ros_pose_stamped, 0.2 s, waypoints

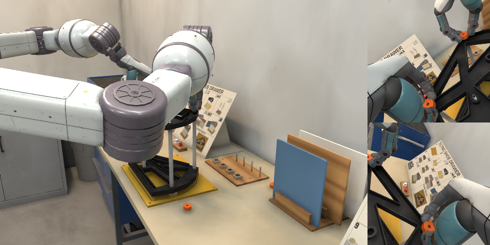R 807 -21 275, -1 -1 -100, 56 83 -2, 13, tips 20 42 152, 34 76 154, 8 75 153. L 676 158 275, 0 1 -100, -100 4 0, 13, tips 24 -43 152, 34 -76 154, 8 -76 154. Base. Camera 330 -981 547, 40 87 -30, 91 -42 -1
right_pose: {position: {x: 0.8075, y: -0.0209, z: 0.2747}, orientation: {x: -0.292, y: -0.956, z: 0.007, w: 0.003}}
right_gripper: {position: 0.0129}
right_thumb: {thumb_x: 0.0202, thumb_y: 0.0423, thumb_z: 0.1520}
right_index: {index_x: 0.0345, index_y: 0.0759, index_z: 0.1538}
right_middle: {middle_x: 0.0081, middle_y: 0.0753, middle_z: 0.1530}
left_pose: {position: {x: 0.6762, y: 0.1584, z: 0.2754}, orientation: {x: -0.693, y: 0.721, z: 0.004, w: 0.002}}
left_gripper: {position: 0.0132}
left_thumb: {thumb_x: 0.0237, thumb_y: -0.0427, thumb_z: 0.1523}
left_index: {index_x: 0.0339, index_y: -0.0761, index_z: 0.1540}
left_middle: {middle_x: 0.0085, middle_y: -0.0765, middle_z: 0.1537}
base: {forward: 0.0000, left: 0.0000, turn_left: 0.000}

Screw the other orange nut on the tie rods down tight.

right_pose: {position: {x: 0.8076, y: -0.0191, z: 0.2755}, orientation: {x: -0.465, y: -0.885, z: 0.004, w: 0.000}}
right_gripper: {position: 0.0000}
right_thumb: {thumb_x: 0.0253, thumb_y: 0.0693, thumb_z: 0.1416}
right_index: {index_x: 0.0316, index_y: 0.0606, index_z: 0.1482}
right_middle: {middle_x: 0.0077, middle_y: 0.0627, middle_z: 0.1472}
left_pose: {position: {x: 0.6765, y: 0.1594, z: 0.2763}, orientation: {x: -0.544, y: 0.839, z: -0.001, w: -0.001}}
left_gripper: {position: 0.0000}
left_thumb: {thumb_x: 0.0237, thumb_y: -0.0687, thumb_z: 0.1423}
left_index: {index_x: 0.0314, index_y: -0.0627, index_z: 0.1494}
left_middle: {middle_x: 0.0078, middle_y: -0.0635, middle_z: 0.1482}
base: {forward: 0.0000, left: -0.0001, turn_left: 0.000}
